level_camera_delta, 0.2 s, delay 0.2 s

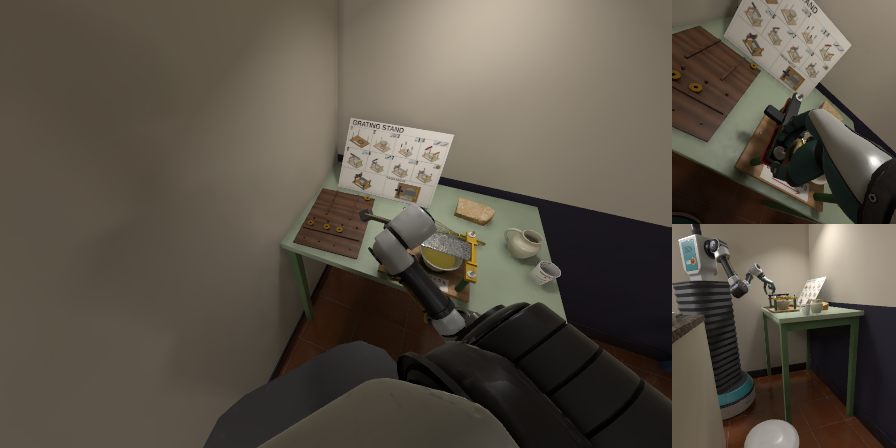R 179 535 394, 0 100 0, 38 0 92, 34, tips 15 23 124, 23 73 125, 6 71 125, -10 41 66, -21 39 59. Base. Head -26 49. Camera 1548, 0 75 66, 100 0 0

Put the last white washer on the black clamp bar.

R501476500500500500499t500500500i500499500m500500500r500500500l500500499 B500500500
